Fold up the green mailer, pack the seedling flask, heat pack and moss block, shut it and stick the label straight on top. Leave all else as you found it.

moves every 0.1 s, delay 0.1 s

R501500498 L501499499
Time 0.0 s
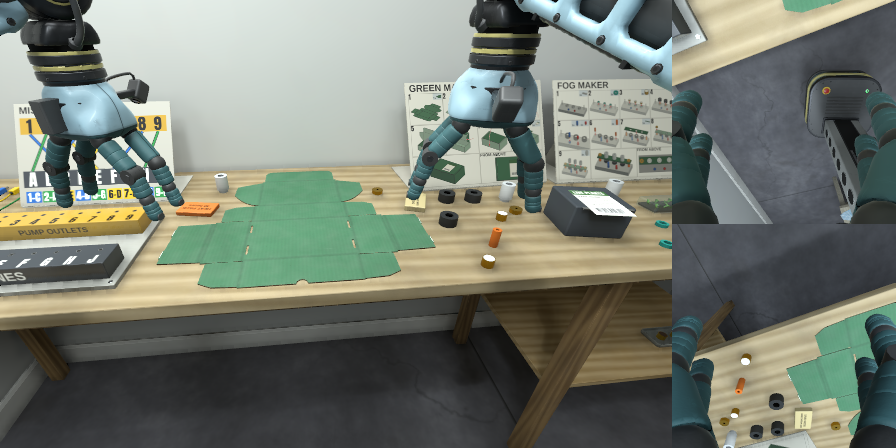C531 R541544338500600500403500525111t519434631i519566631m481566631r481434631e557518269 L432548341500600500597500475112t519566631i519434631m481434631r481566631e399520277 E514531

R501498498 L501498499
R501494498e499496501 L501493498e501494501
R501488498e500489501 L501487498e500488501
R501481498e501480500 L501479498e500480501
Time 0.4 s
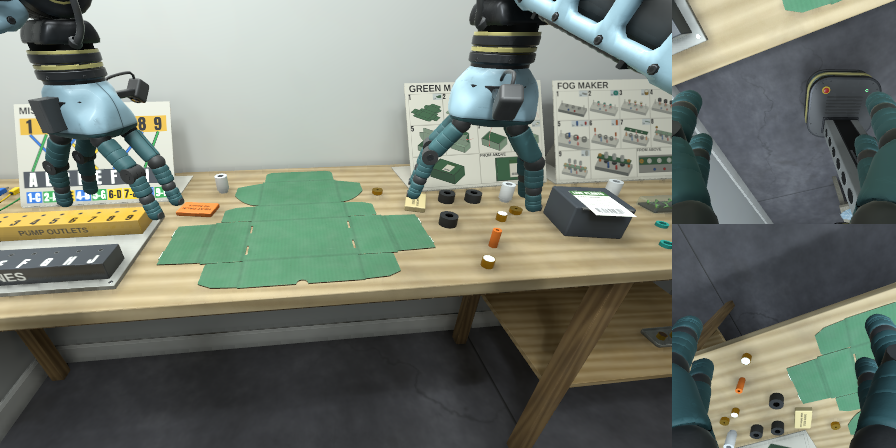C531 R541544338500600500403500525111t519434631i519566631m481566631r481434631e557519269 L432548340500600500597500475112t519566631i519434631m481434631r481566631e399521277 E514531

R501474498e498478502 L501474498e501475501
R501468498e494478504 L501468499e503471501
R501466498e492479505 L501466499e503470501
R501467498e493479505 L500466499e503470501
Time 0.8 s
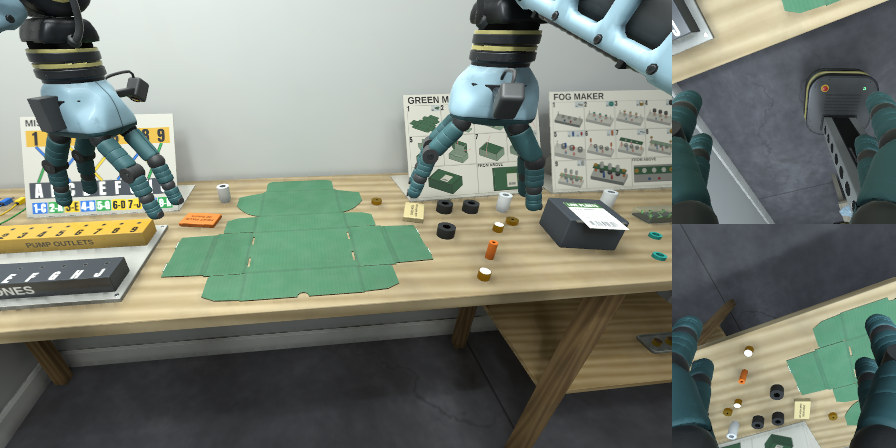C531 R541542338500600500403500525111t519434631i519566631m481566631r481434631e556521270 L432546341500600500597500475112t519566631i519434631m481434631r481566631e400521277 E514531

R500470498e496477503 L501469498e502471501
R501472498e498475502 L501471498e501472501
R501473498e499473501 L501472498e501472501
R501473498e500472500 L501472499e501472501
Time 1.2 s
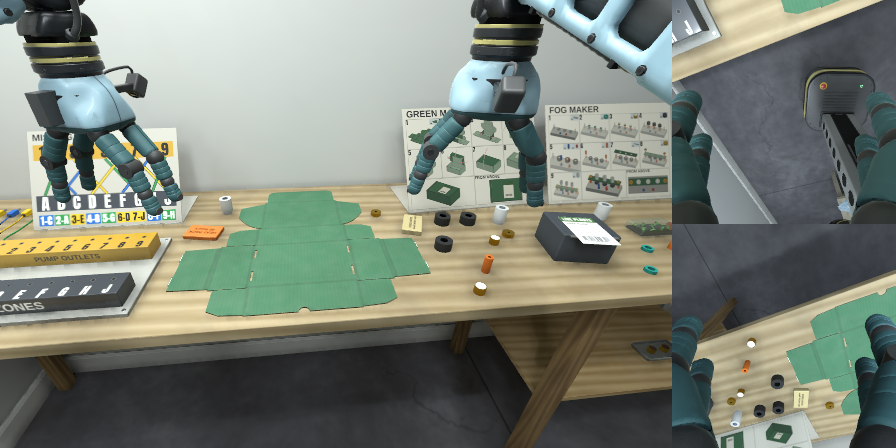C531 R541542339500600500403500525111t519434631i519566631m481566631r481434631e555520271 L432546340500600500597500475112t519566631i519434631m481434631r481566631e400520277 E514531

R501472497e500472500 L500472499e501472501
R501472497e500473501 L501472499e501472501
R501471497e498475502 L501471498e501472501
R501473498e499474501 L501471498e501472501
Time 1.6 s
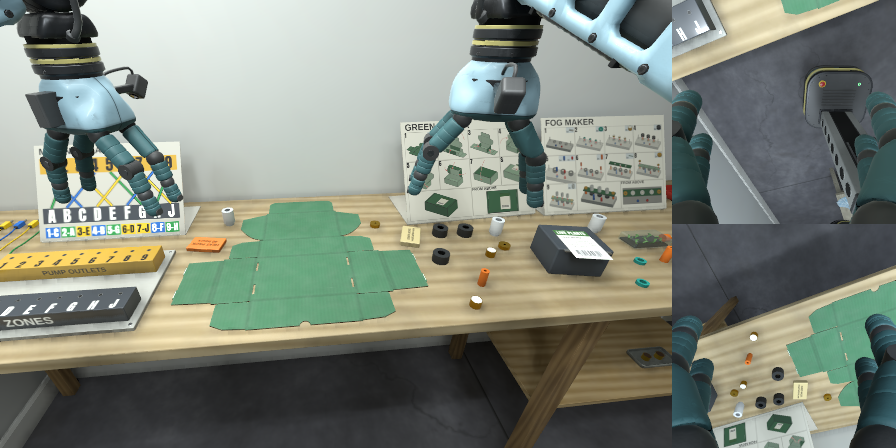C531 R541542338500600500403500525111t519434631i519566631m481566631r481434631e555520270 L432546341500600500597500475112t519566631i519434631m481434631r481566631e400519277 E514531

R501473498e500474501 L501472498e501473501
R501473498e500473501 L501472498e501473501
R501472497e500473501 L501472499e501472501
R501474497e501473500 L501473499e501473501
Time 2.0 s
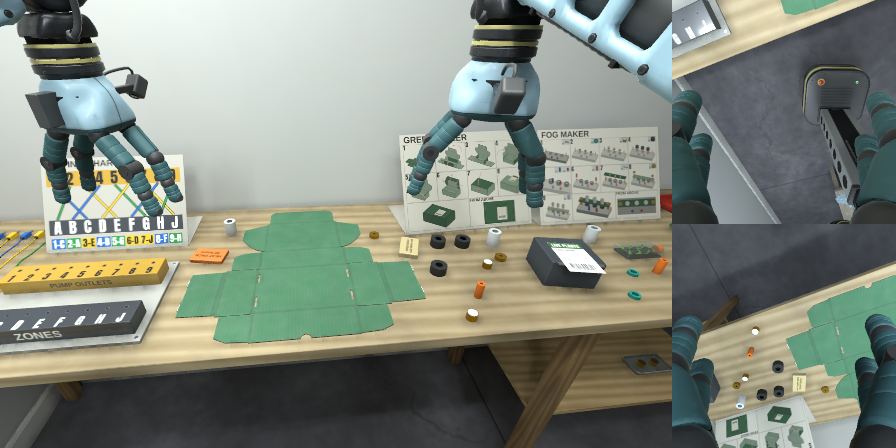C531 R541542338500600500403500525111t519434631i519566631m481566631r481434631e555520270 L432546340500600500597500475112t519566631i519434631m481434631r481566631e400520277 E514531

R501477497e504471499 L501476499e500474501
R501483498e506473498 L501482498e498479501
R501489498 L501489498e499486501
hold
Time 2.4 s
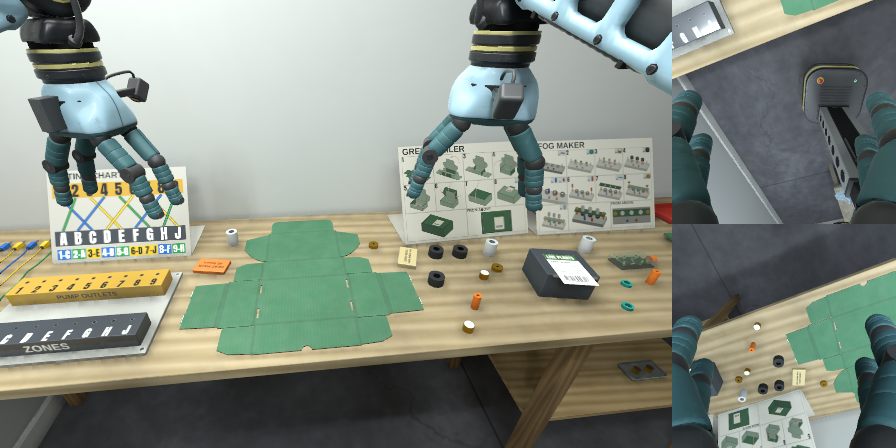C531 R540544338500600500403500525111t519434631i519566631m481566631r481434631e557519270 L432548341500600500597500475112t519566631i519434631m481434631r481566631e399520277 E514531

hold
hold
hold
hold
B501500501
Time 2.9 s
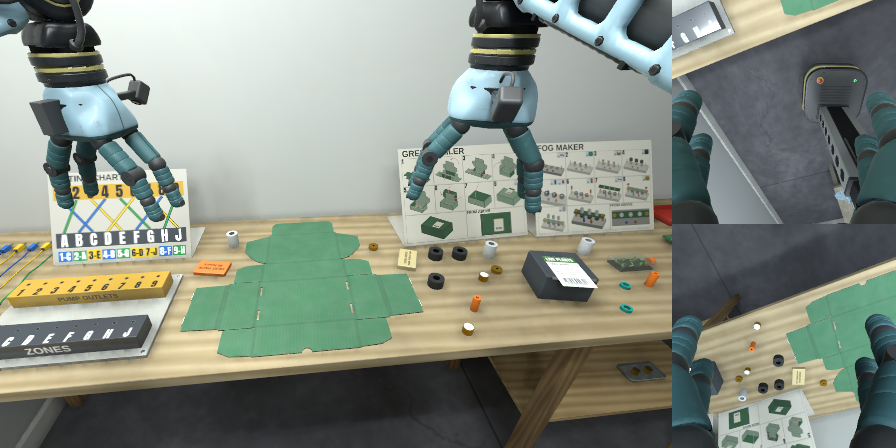C531 R540544338500600500403500525111t519434631i519566631m481566631r481434631e557519269 L432548340500600500597500475112t519566631i519434631m481434631r481566631e399520277 E514531

B507501507
B517502518
L500500501 B528504529
B537506538
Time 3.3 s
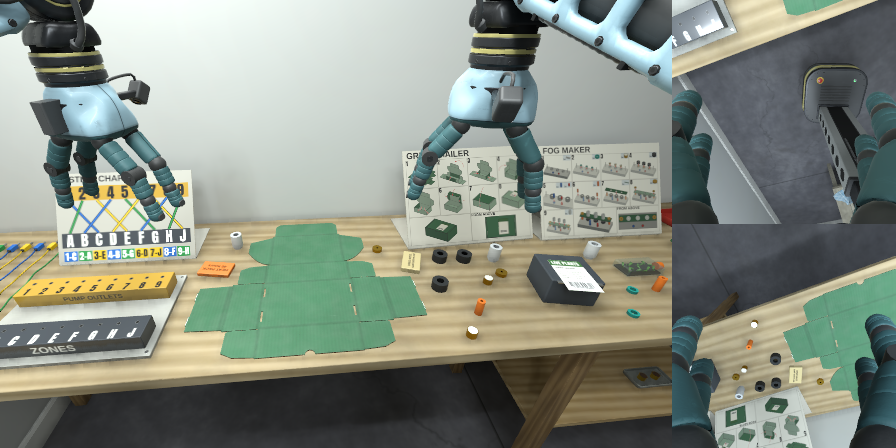C531 R541544339500600500403500524111t519434631i519566631m481566631r481434631e556519272 L432548341500600500597500475112t519566631i519434631m481434631r481566631e399520279 E514531

B544507546
B549508551
B552509554
B552509553
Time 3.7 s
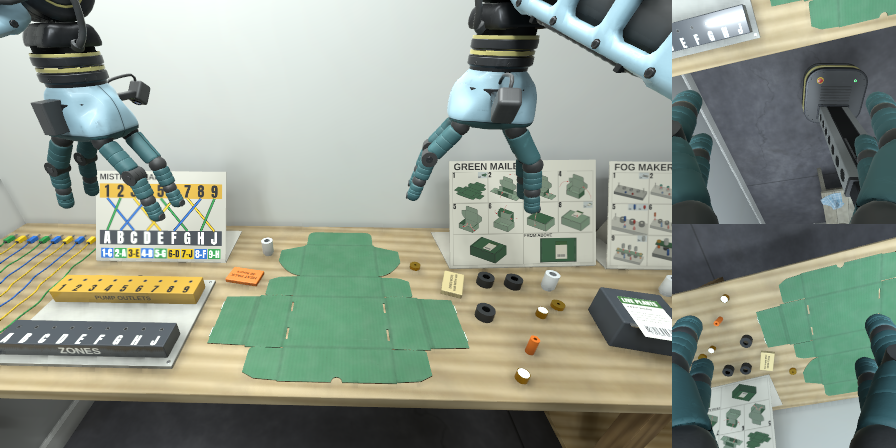C531 R540544339500600500403500525111t519434631i519566631m481566631r481434631e556519274 L432548341500600499597500475112t519566631i519434631m481434631r481566631e398520278 E514531

B548508550
B543507545
B536506537
B527504527
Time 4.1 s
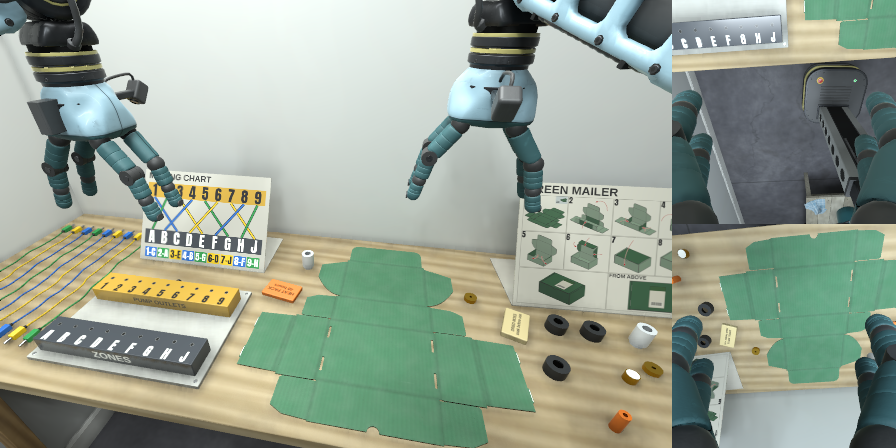C531 R540544338500600500403500525111t519434631i519566631m481566631r481434631e556518271 L432548340500600499597500475112t519566631i519434631m481434631r481566631e398520276 E514531

B515502516
hold
hold
hold
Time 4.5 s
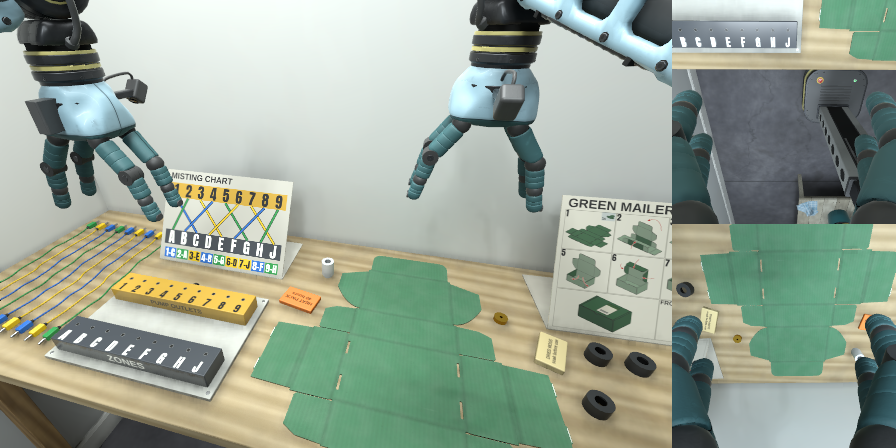C531 R541543338500600500403500525111t519434631i519566631m481566631r481434631e557518268 L432548340500600500597500475112t519566631i519434631m481434631r481566631e399520276 E514531

hold
hold
hold
L501499499
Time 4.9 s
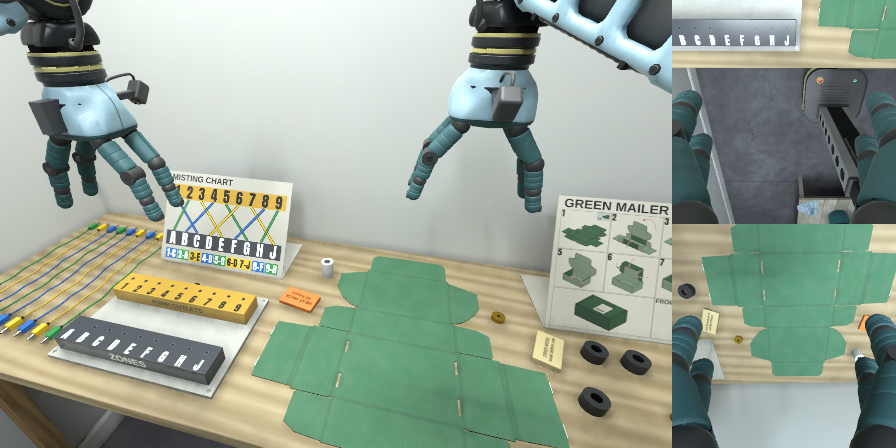C531 R540544339500600500403500525111t519434631i519566631m481566631r481434631e557519269 L432548341500600499597500475112t519566631i519434631m481434631r481566631e399520277 E514531

hold
hold
hold
hold
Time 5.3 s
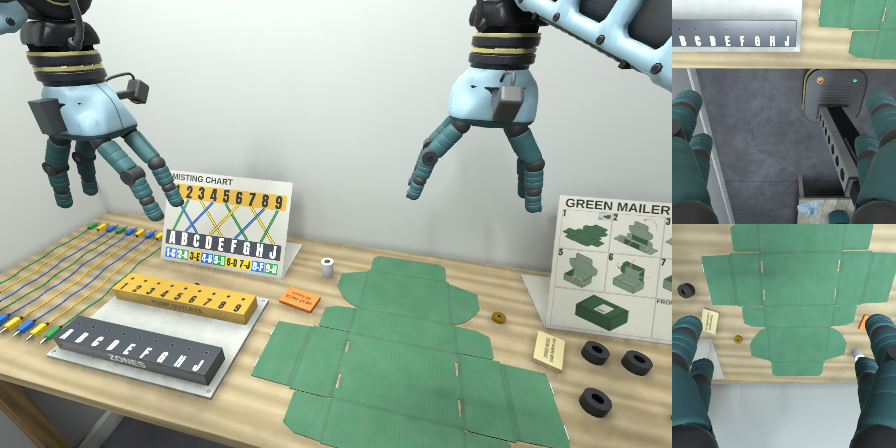C531 R541544338500600500403500525111t519434631i519566631m481566631r481434631e557519270 L432548340500600500597500475112t519566631i519434631m481434631r481566631e399520277 E514531

E499501
E489514
E469538
E449562
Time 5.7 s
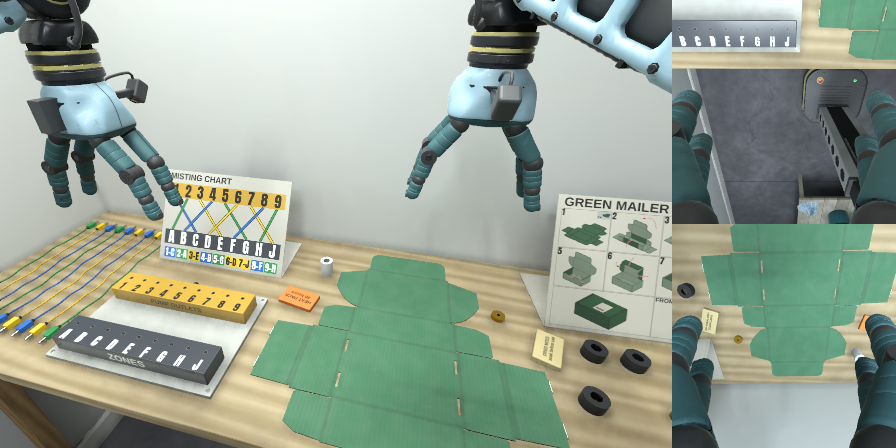C532 R538543339500600500403500523111t519434631i519566631m481566631r481434631e556518270 L430547339500600500597500477112t519566631i519434631m481434631r481566631e398520275 E513532

E443569
E456554
hold
hold
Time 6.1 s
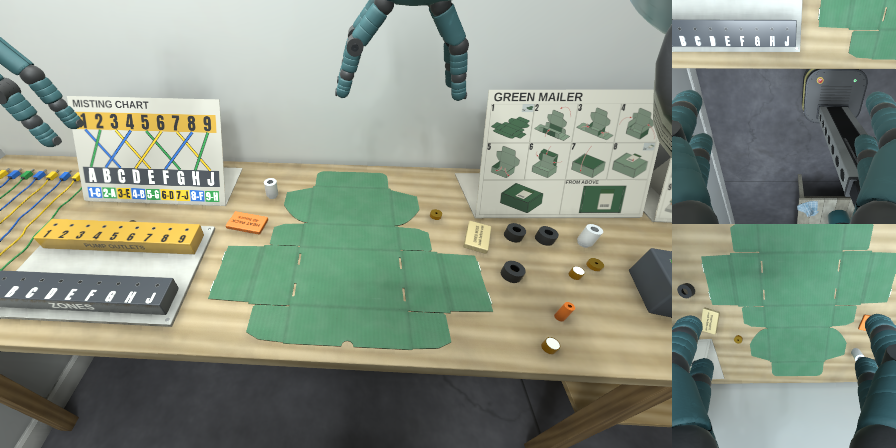C547 R514537347500600500400500502111t519434631i519566631m481566631r481434631e546512283 L408541324500600500600500498112t519566631i519434631m481434631r481566631e390514255 E501547

hold
hold
hold
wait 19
R504505499500497500500 L503504500500497500500
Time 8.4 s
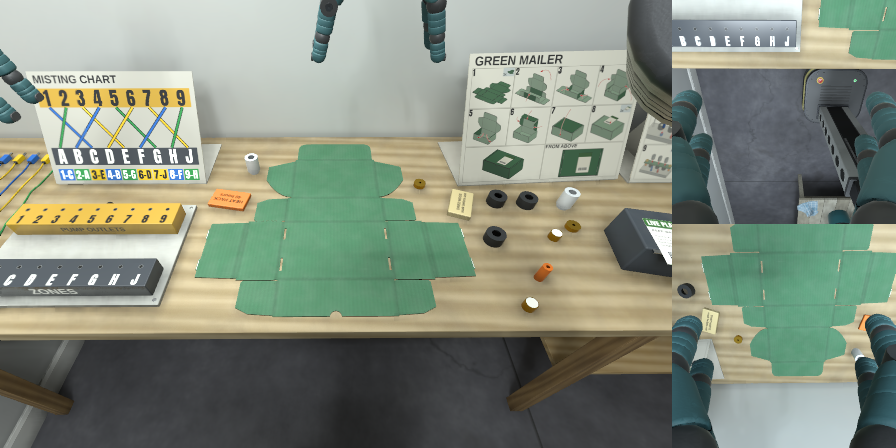C548 R512537347500600500400500500111t519434631i519566631m481566631r481434631e544512284 L406541323500600500600500500112t519566631i519434631m481434631r481566631e390513253 E500548

R508511499500494500500 L506510503500494500500e499505506
R514521501500489500500e528495502 L511520508500488500500e497510511
R518530502500484501500e535496502 L515528512500484501500e495515516
R522537503500479501500 L517535515500479501500e495518518
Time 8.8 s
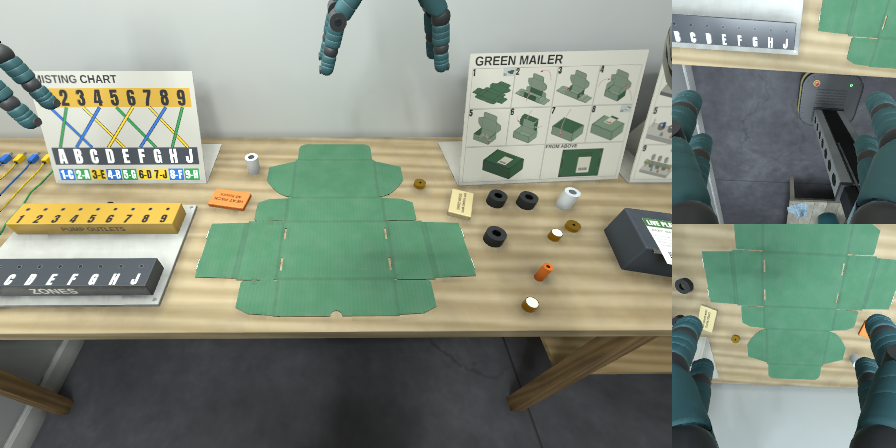C548 R516544348500600500401500486111t519434631i519566631m481566631r481434631e552510285 L410548326500600499599500514112t519566631i519434631m481434631r481566631e389516256 E500548

R524541504500477501500 L519539517500478500500e498516518
R524542503499476501500 L519540517500476500500e500513518
R524542503499476501500e531512508 L519540517500476500500e502513519
R524543503499476500500e531517510 L519540517500476500500
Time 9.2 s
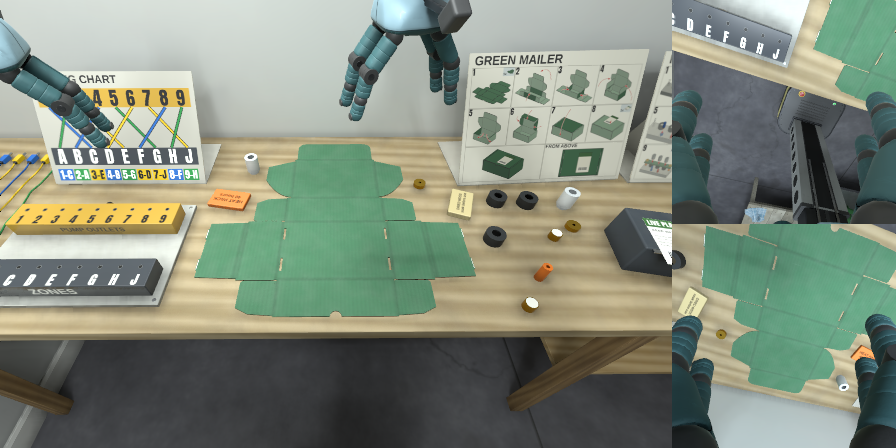C548 R522557350499600499407499463111t519434631i519566631m481566631r481434631e564511286 L415560331499600498593501537112t519566631i519434631m481434631r481566631e389521262 E500548

R525543504500476500500 L519541517500476500500e505512520
R525543505500476500500 L519541517500476500500e506513521
R525543505500477501500 L519541517501476500500
R524543504500477501500 L519540517501477501500
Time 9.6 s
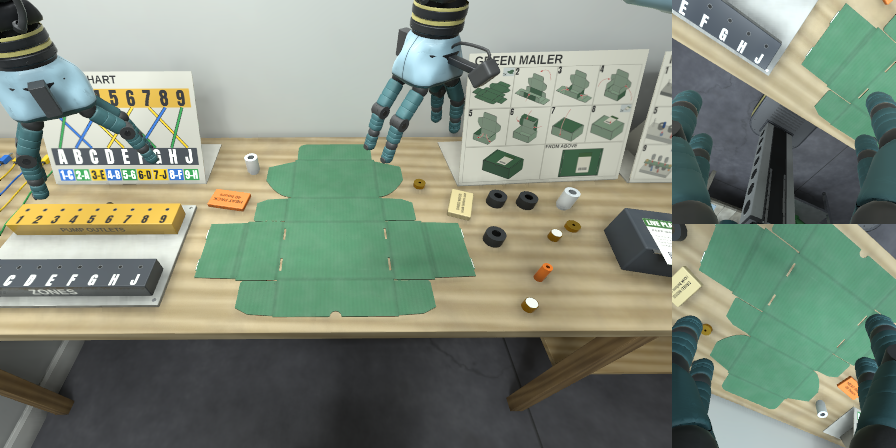C548 R531574352499600498424498436111t519434631i519566631m481566631r481434631e573517288 L421576338499600498576502564112t519566631i519434631m481434631r481566631e390525268 E500548

R524543504500477501500 L519540517501477501500e510514523
R524543504500476500500 L519540517500476500500
R524543505500476500500 L519541518500476500500
R524543504500476500500 L519542518500476500500
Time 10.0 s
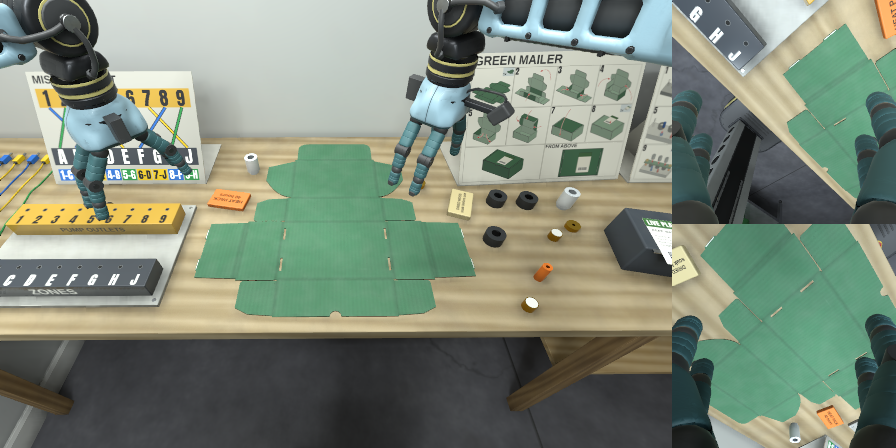C548 R538587354499600498442498419111t519434631i519566631m481566631r481434631e580523290 L427588344499600497559503581112t519566631i519434631m481434631r481566631e394529276 E500548

R524544504500477500500 L519542518501476500500
R524544504499477500500 L519542518501476500500
R524545504499476500500 L519542517501476501500
R524545505500476501500e511530506 L519543517501476501500
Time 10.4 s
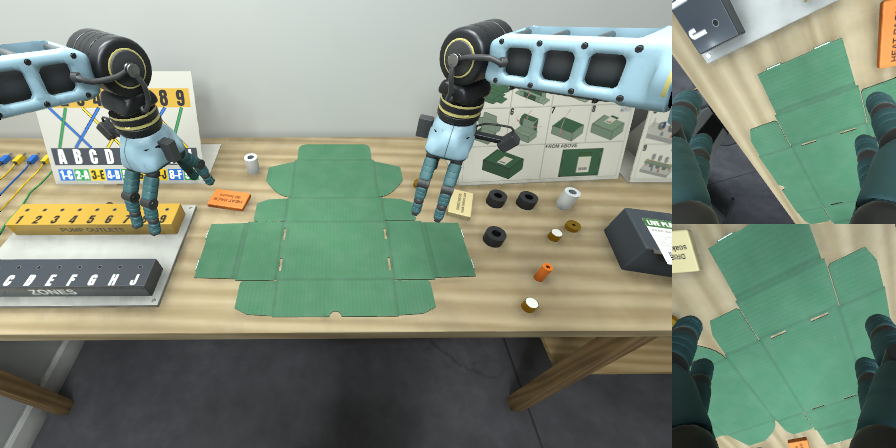C548 R547604356500600496470496405111t519434631i519566631m481566631r481434631e584531292 L434604351499600496530504595112t519566631i519434631m481434631r481566631e400533284 E500548

R524545504500477501500e511531505 L518543518501477501500
R522546504500478501500 L517544517501478500500e522526522
R520546503500481500500 L516544515501480500500e521529520
R514548502501486500500 L511546510501485500500
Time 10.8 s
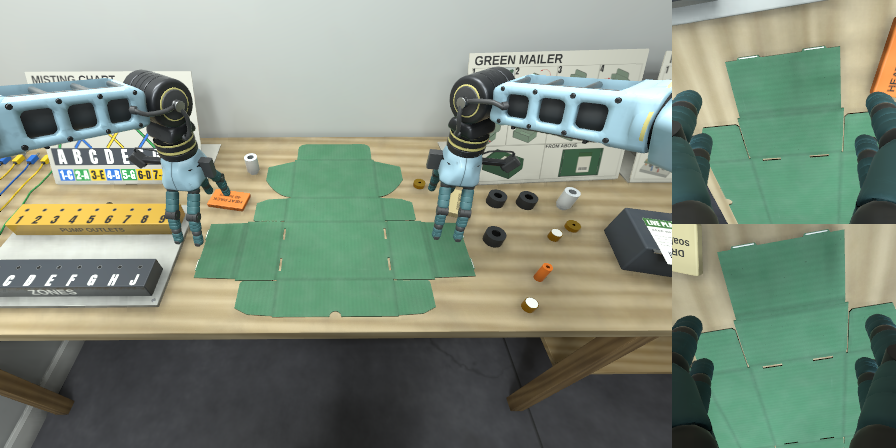C548 R553618357499600496492496400111t519434631i519566631m481566631r481434631e587541293 L439618356500600496508504600112t519566631i519434631m481434631r481566631e407541291 E500548

R509546501501491500500 L507546506501491500500
R505538499 L503538503501496500500
R502528499 L501528501
R500515498 L500515500
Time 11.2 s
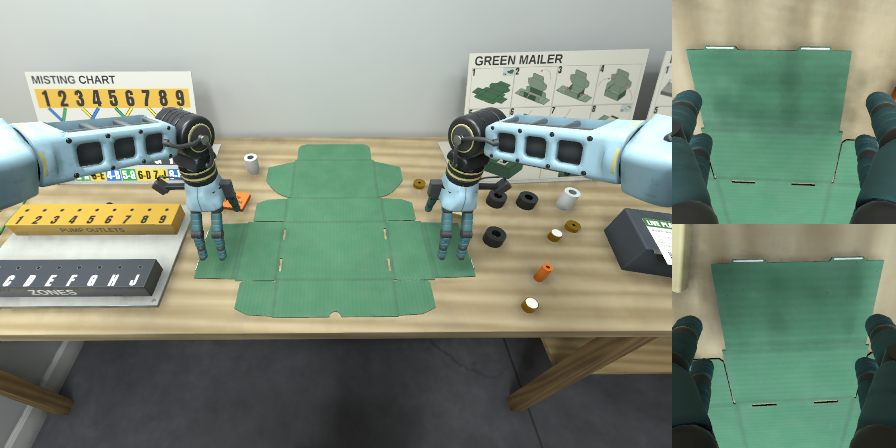C548 R556632358500600496500496400111t519434631i519566631m481566631r481434631e586548295 L441631357500600496500504600112t519566631i519434631m481434631r481566631e411548294 E500548

R500507498
hold
hold
R500499499
hold
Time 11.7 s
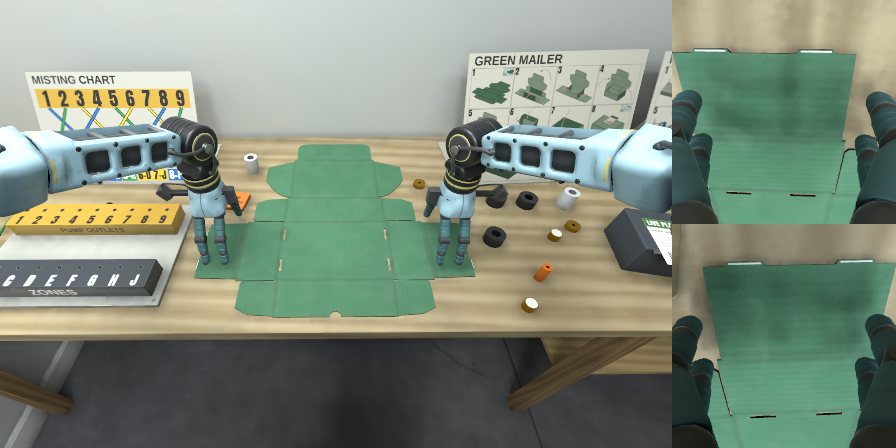C548 R556634358500600496500496400111t519434631i519566631m481566631r481434631e586549295 L441633358500600496500504600112t519566631i519434631m481434631r481566631e412549294 E500548

hold
L500499498
R500498498 L500498497
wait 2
R500499498
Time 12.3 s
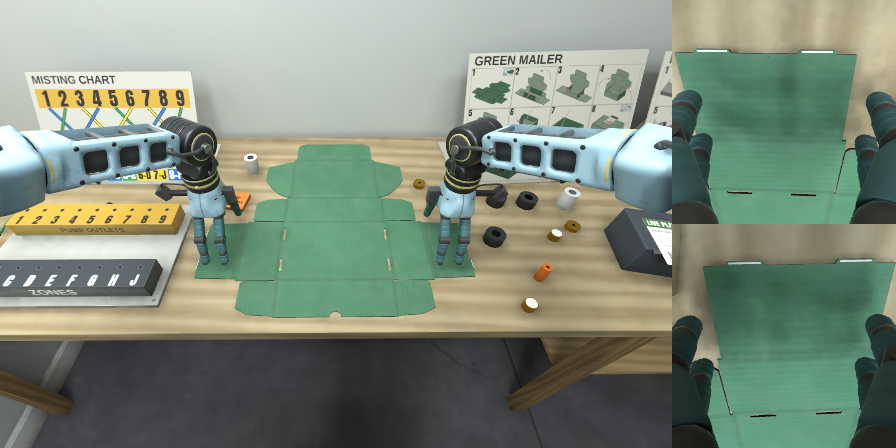C548 R556633358500600496500496400111t519434631i519566631m481566631r481434631e586549295 L441633357500600496500504600112t519566631i519434631m481434631r481566631e411549294 E500548

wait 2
R500504499 L500504499
R501509500 L501509500
R501513500 L501514500
R501514499 L501514500
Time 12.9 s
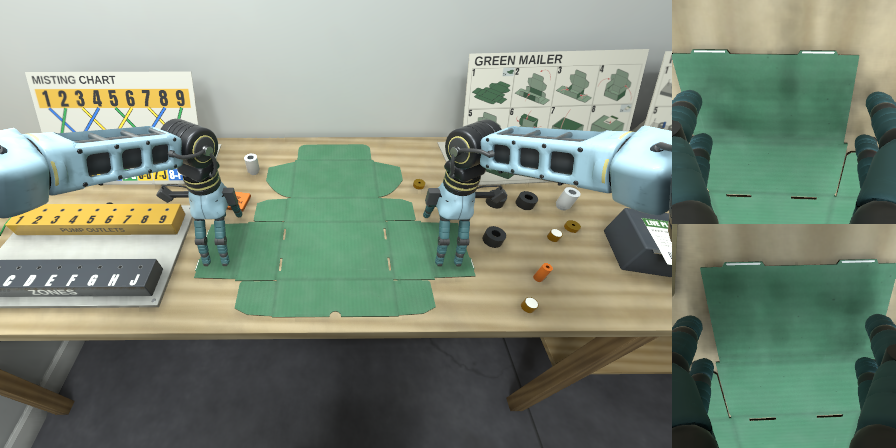C548 R556636358500600496500496400111t519434631i519566631m481566631r481434631e585550295 L441636358500600496500504600112t519566631i519434631m481434631r481566631e412551295 E500548

R500511494 L500511494
R500506487 L500506487
R500503477 L500502477
R501501469e521497490 L500501470
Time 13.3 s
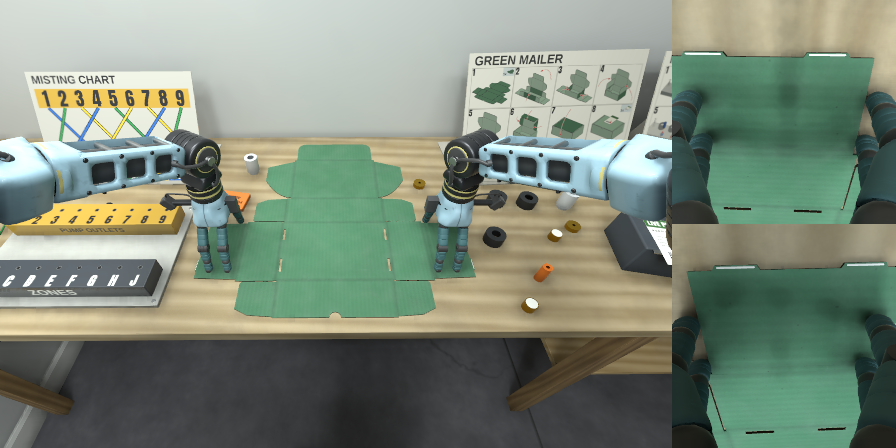C548 R556638354500600497500497400111t519433630i519566631m481566631r481432630e588550294 L441638353500600497500503600112t519567631i519434631m481434631r481567631e410551294 E500548

R500501466t500502501r500503501e522497488 L500500467e477497487
R500501467 L500500468
R500501473 L500500474r500498501
R500501480t500502501r500503502 L500500481
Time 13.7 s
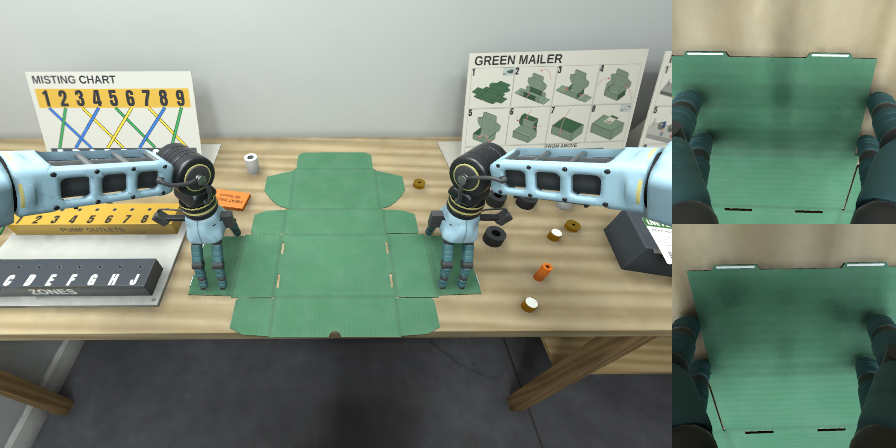C548 R556638344500600497500497400111t519433631i519566631m481566631r481432630e595548291 L441638344500600497500503600112t519567631i519434631m481434631r481568631e402549289 E500548

R500501488t500503501r500504502 L500500489r500497501
R501501493 Lt500499500
Lt500498501
Rr500505501 Lr500497501
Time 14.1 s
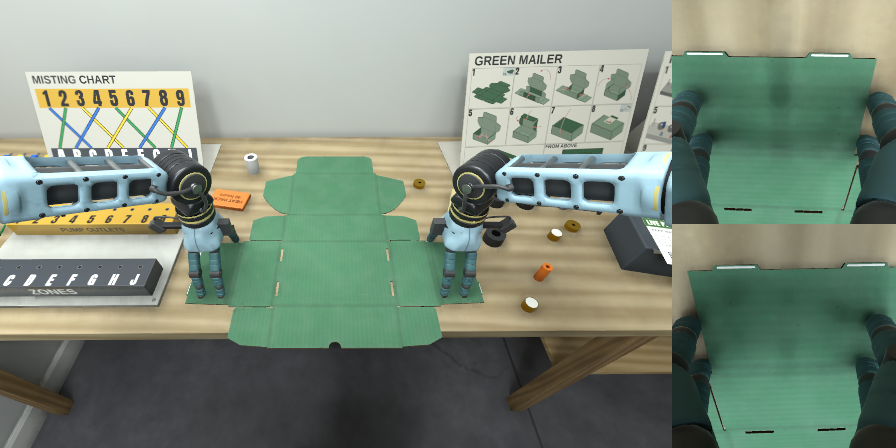C548 R556638343500600497500497400111t519434631i519566631m481566631r481432631e597548289 L441638342500600497500503600112t519566631i519434631m481434631r481567631e401548288 E500548

hold
Lr500497501
R500500498r500505502 L500498499t500488500i500512500m500512500r500499501
R500497499t500503501 L500495500
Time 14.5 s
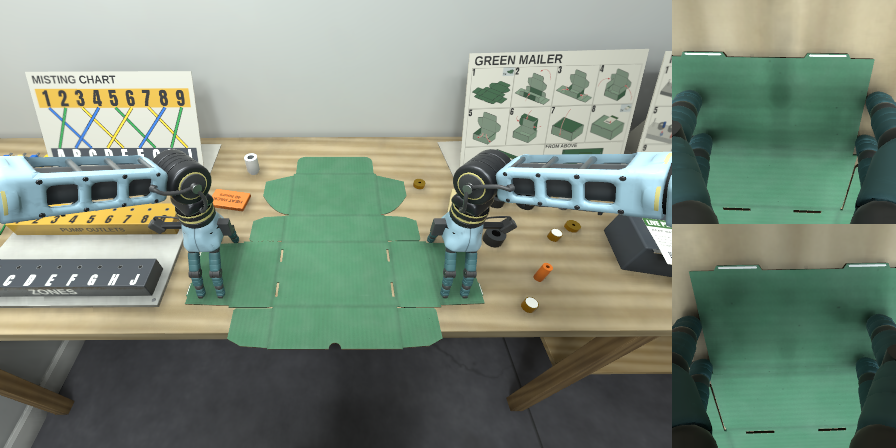C548 R556638343500600497500497400111t519434631i519566631m481566631r481434631e597547289 L441638342500600497500503600112t519564631i519436631m481436631r481566631e401548288 E500548

R496490501i500499500 L501489502499498500500t500493500i500511500m500511500
R490482504 L502482504499495499500t500507500i500510500m500510500
R478477508501500500500t500499500r500499500 L503479507498491498500i500511500m500511500
R464476512r500497499 L504480508497486497500i500511497m500511497
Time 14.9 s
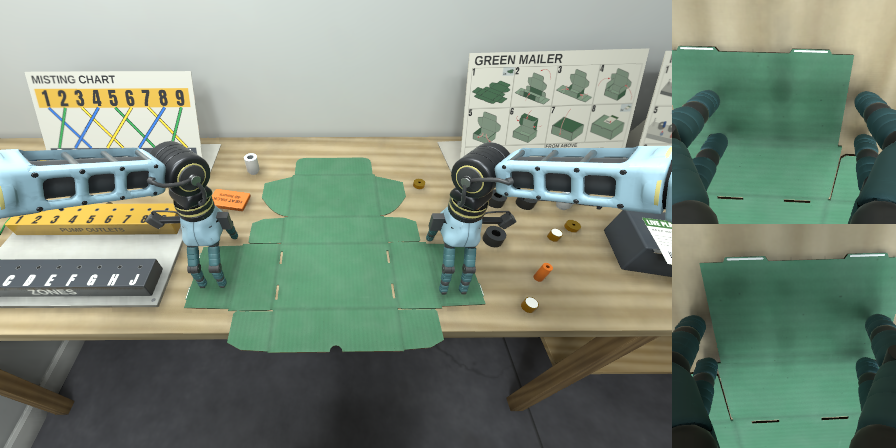C548 R551633344500600497500497400111t519436632i519565631m481566631r481437632e595546290 L441633344502600495493505600096t519564632i519452631m481452631r481566632e401547288 E500548

R452481515502500500500t500498499i500501500 L505483511496482496500i500511491m500511491r500500499
R444488517503500500500 L506485511495479495500i500513485m500513485
R441495518 L507487512495478495500t500501499i500515483m500515483
R439501518504500500500 L508487512495477495500i500513486m500513486
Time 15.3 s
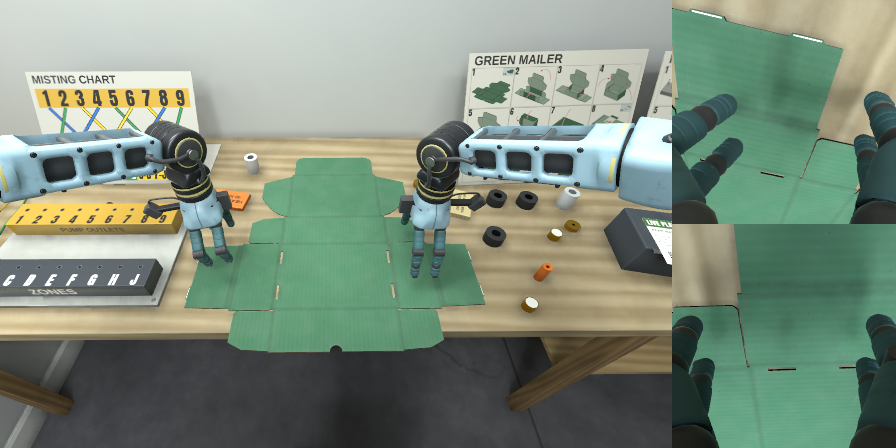C548 R533629351500600499500499400111t519434631i519567631m481566631r481435631e583545296 L444628348509599491470512595081t519565631i519468617m481468617r481566631e403547289 E500548

R441506517 L508487511496477495500t500501500i500510490m500510490
R446511515504500500500 L508487511496477495500t500495502i500502500m500502500r500492503
R457516512 L507487511496477495500t500483504i500509498m500509498r500475505
R471520507 L507488511495478495500t500489500i500502498m500502498r500489500
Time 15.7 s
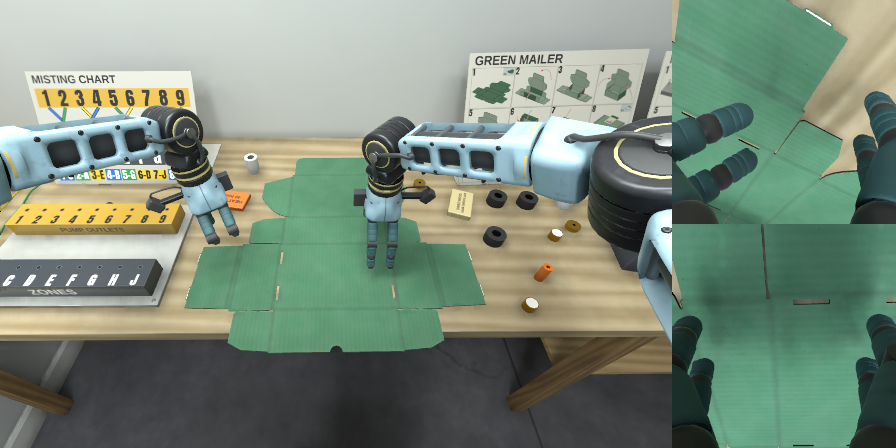C548 R518632355501600502500502400111t519434631i519567631m481566631r481435631e566551300 L446624352516598489449518584070t519560633i519474613m481474613r481559633e406547291 E500548

R485522504502500501500 L508487512495478495500t500493498i500500497m500500497r500493498
R495521501 L508487512495478496500t500496498i500500498m500500498r500499497
R500517500 L508489511496477496500t500492499r500494498
R501512499 L508492511496477495500t500489495r500491494
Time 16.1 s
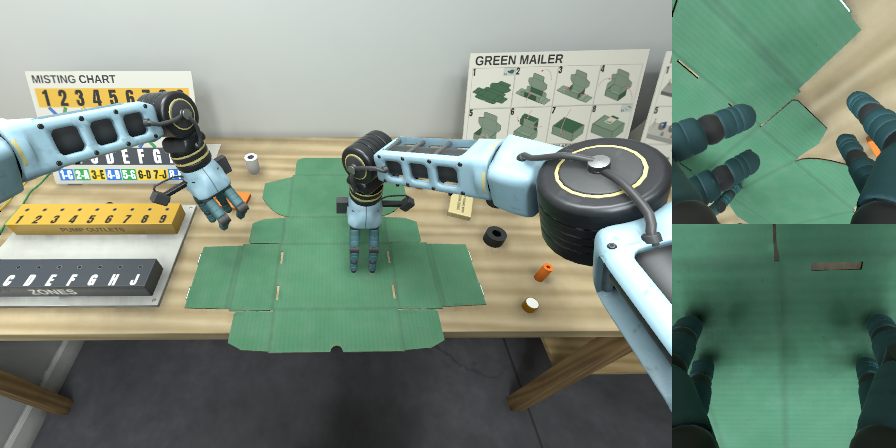C548 R513638357500600502500502400111t519434631i519568630m481567630r481434631e560556301 L449620357525596489428526565056t519548631i519476610m481476610r481548631e409548293 E500548

R501512498i500498501 L508500511496477495500t500490491r500490490
Rm500498501 L507508512495477495500t500485484r500484484
L508516512495478495500t500486484r500485484
Ri500497501 L508520513495477495500t500488487r500487487
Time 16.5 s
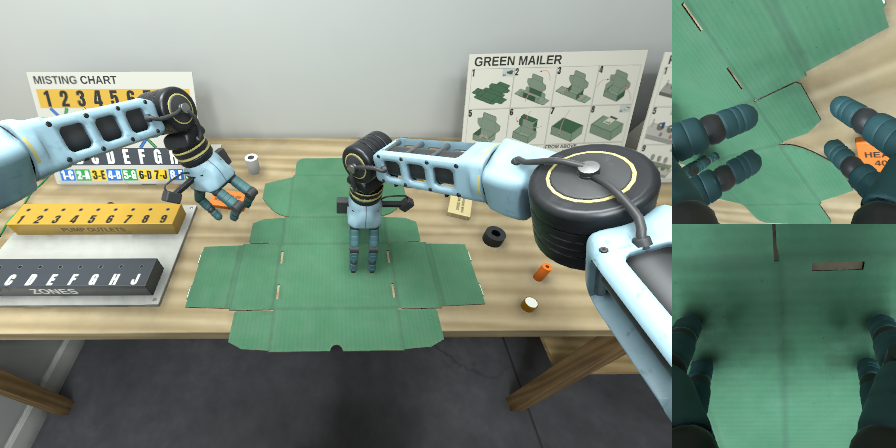C548 R513638358500600501500501400111t519434631i519568630m481567630r481434631e559557302 L452623361534594491416534542037t519530615i519477610m481477610r481531616e411551295 E500548

Rt500500501 L508522512496477495500t500491492r500491491
Rm500497501 L508522512496477495500t500497499i500505497m500505497r500496499
L507522512496478496500t500492497i500512493m500512493r500488495
Rt500501500i500497501 L507522512496479496500t500500499i500501499m500501499r500499499
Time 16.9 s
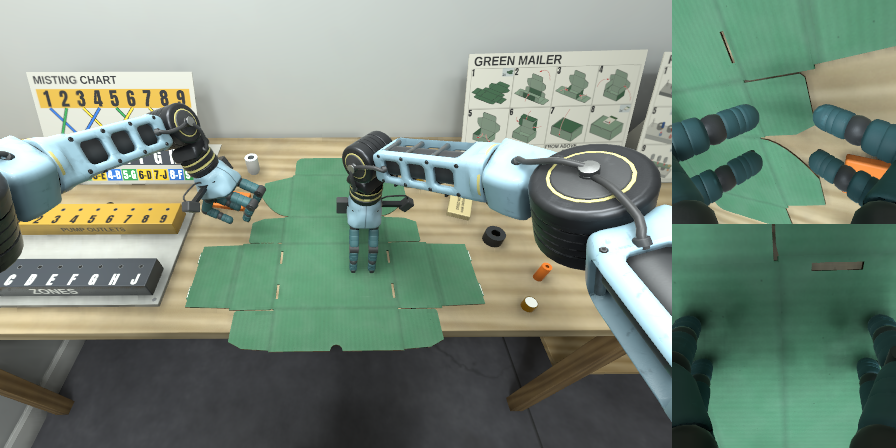C548 R513638358500600501500501400111t519433631i519567630m481567630r481433631e559557302 L454629365540592495410540520027t519524611i519481607m481481607r481524611e415557297 E500548

Ri500497502m500497502 L506519510497481496500t500496497i500504498m500504498r500493496
Ri500496502 L505514508498486497500t500501500i500493504m500493504r500503500
L503509505499491498500r500502500
Rt500501501
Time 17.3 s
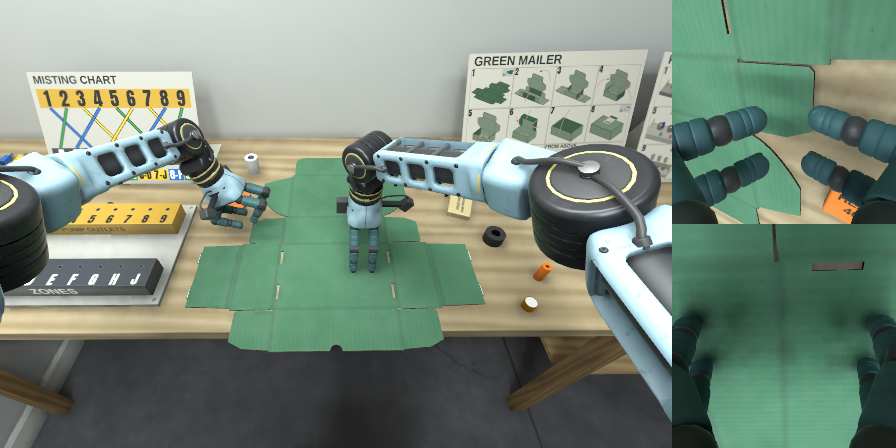C548 R513638358500600501500501400111t519433631i519567631m481567631r481434631e559557302 L456634368544590499410544502026t519522609i519480608m481480608r481521609e417561297 E500548

L501501500500498500500t500501500i500497501m500497501
Rt500502501m500496502 L501499500
Ri500495502
L501500500
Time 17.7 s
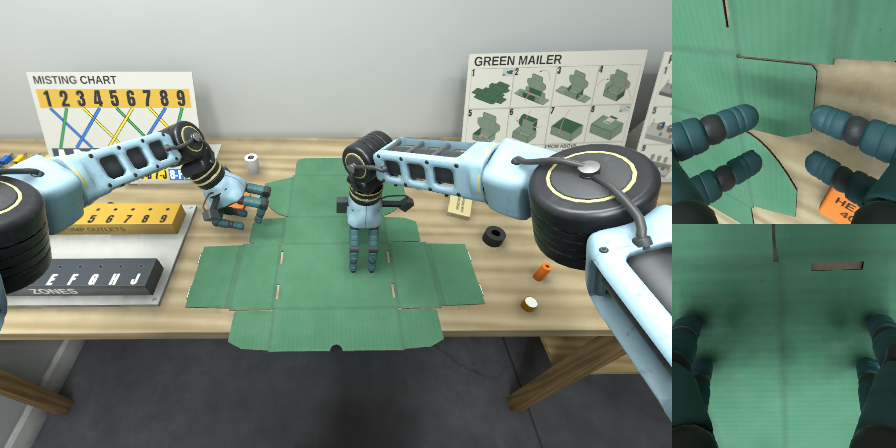C548 R513638358499600501500501400111t519434631i519567631m481567631r481434631e559557302 L456635368544590500410544500030t519523609i519477609m481477609r481523609e417561297 E500548

L501501499
L501507498
Rm500495501 L501513496500499500500
Rt500502500 L503518495
Ri500494502 L505517495
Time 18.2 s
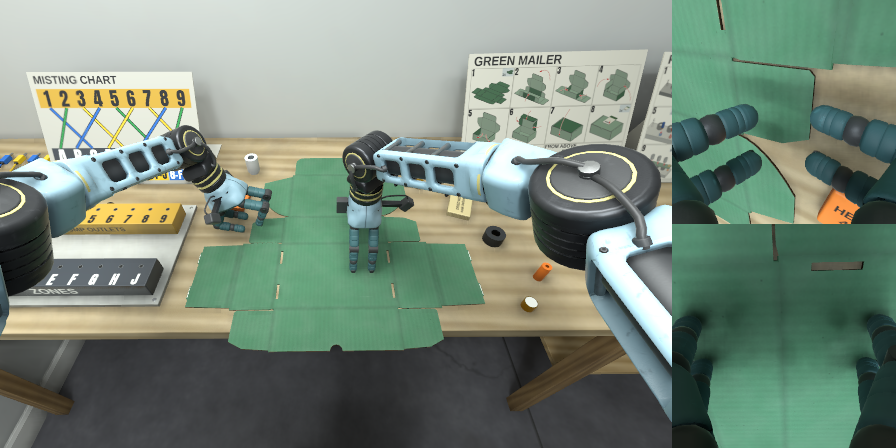C548 R513638358499600501500501400111t519433631i519567631m481567631r481433631e559557302 L456638367544590500410544500030t519523609i519477609m481477609r481523609e417563297 E500548

Ri500494503r500502501 L508512497
L510506499
Rt500503501m500495502 L509502500
L506500499
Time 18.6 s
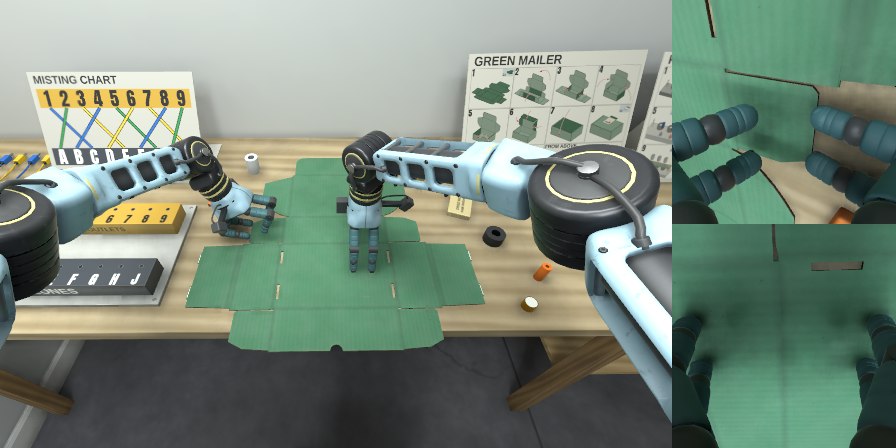C548 R514638358500600501500501400111t519434631i519567631m481566631r481433631e559557302 L459641367544590501410544499031t519524609i519477609m481477609r481524609e418564297 E500548

L505496499
L505492499e501493502
Ri500493503m500495503 L506486499
Rt500502502 L508480499i500501499m500501499
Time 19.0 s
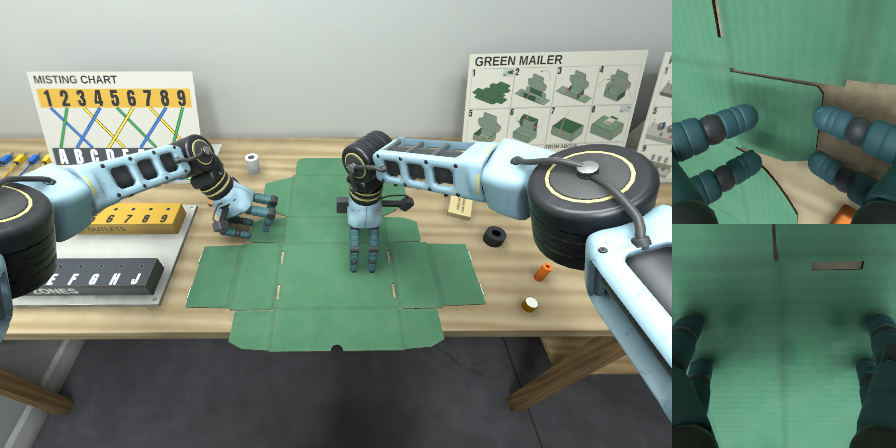C548 R514638358500600501500501400111t519434631i519567631m481567631r481433631e560557302 L459638367544590501410544499032t519525610i519477609m481477609r481525610e418562297 E500548

L512476499t500497499i500504498m500504498r500496498
Ri500493502r500503501 L517474500t500496498i500505497m500505497r500494497
Ri500493502 L522474500i500504498m500504498
Ri500493502 L528476500r500495498
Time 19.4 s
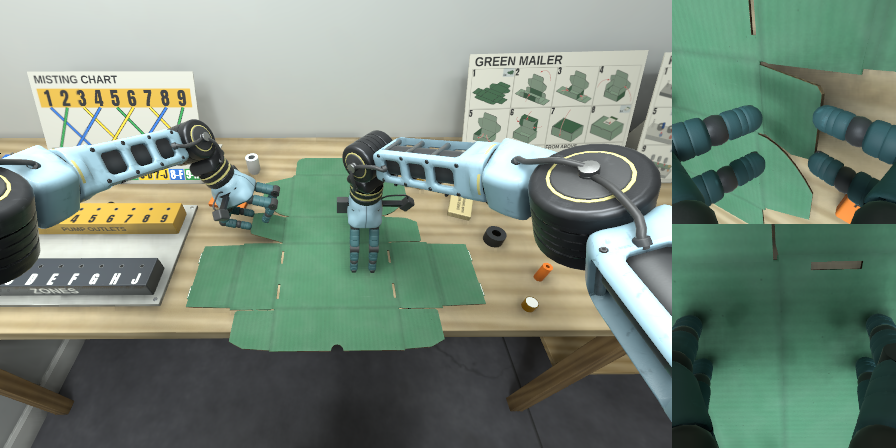C548 R514638358500600501500501400111t519434632i519566631m481566631r481434631e560557302 L463630367543590501410543499026t519523608i519481607m481481607r481523608e417556298 E500548

L533481500t500497500r500496499
L537486500
Rt500503500 L538495500500500501500i500499501m500499501
Rm500495501 L537503500500500503500t500503502i500495502m500495502r500503502
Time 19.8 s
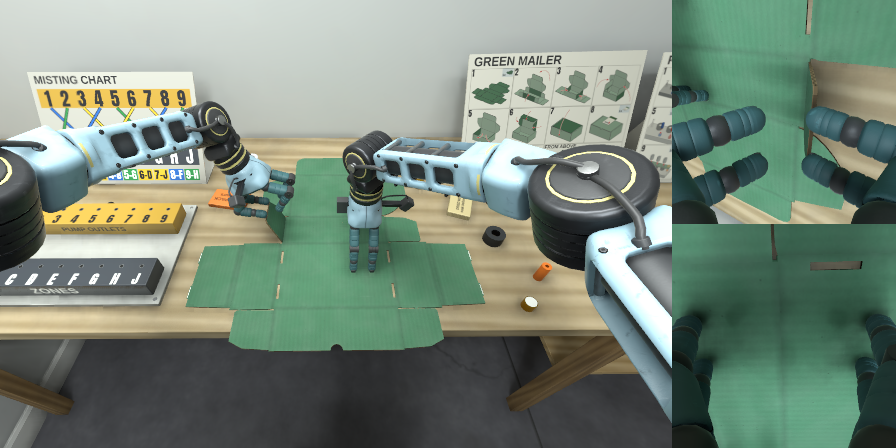C548 R513638358500600501500501400111t519434631i519566631m481566631r481434631e559557302 L473624367543590500410543500022t519519607i519481607m481481607r481519607e421553299 E500548

L534514500500499508500
L531524500500499513500t500506503r500505503
L528533500500500518500t500507504r500506504
Rt499502501 L525537500500500520500t500510504r500505503
